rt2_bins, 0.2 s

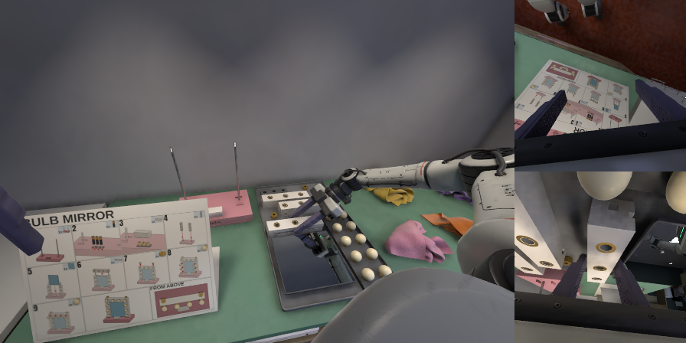R 418 -440 38, 33 63 -71, -88 47 0, 51. L 413 153 380, 0 0 -100, 0 100 0, 128. Base. Head -37 33. Camera 141 -54 567, 67 -50 -55, -60 -80 0

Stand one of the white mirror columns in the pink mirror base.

0 128 128 128 128 128 128 233 128 128 128 128 128 128 0 128 128 128 128 128
